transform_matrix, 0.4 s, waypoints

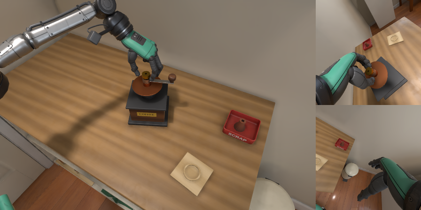R 441 -170 1131, 0 0 -100, 100 0 0, 96, tips 15 -12 123, 21 106 124, 4 106 125, -13 107 122, -28 104 102. L 564 370 1016, 0 1 -100, -46 89 1, 35, tips 15 -22 124, 24 -72 126, 7 -72 126, -10 -41 61, -22 -40 56. Base. Camera 270 3 1429, 43 46 -78, 70 -71 -3
right matrix: 0.000 1.000 0.001 0.441 1.000 0.000 0.001 -0.170 0.001 0.001 -1.000 1.131; gripper: 0.096; thumb: 0.015 -0.012 0.123; index: 0.021 0.106 0.124; middle: 0.004 0.106 0.125; ring: -0.013 0.107 0.122; little: -0.028 0.104 0.102
left matrix: -0.885 -0.465 -0.004 0.564 -0.465 0.885 0.012 0.370 -0.002 0.012 -1.000 1.016; gripper: 0.035; thumb: 0.015 -0.022 0.124; index: 0.024 -0.072 0.126; middle: 0.007 -0.072 0.126; ring: -0.010 -0.041 0.061; little: -0.022 -0.040 0.056
base: 0.000 0.000 0.000

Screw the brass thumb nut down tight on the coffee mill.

left matrix: -0.234 -0.972 0.000 0.565 -0.972 0.234 0.003 0.368 -0.003 0.001 -1.000 1.016; gripper: 0.036; index: 0.024 -0.072 0.125; middle: 0.007 -0.073 0.125; ring: -0.010 -0.041 0.064; little: -0.021 -0.039 0.059
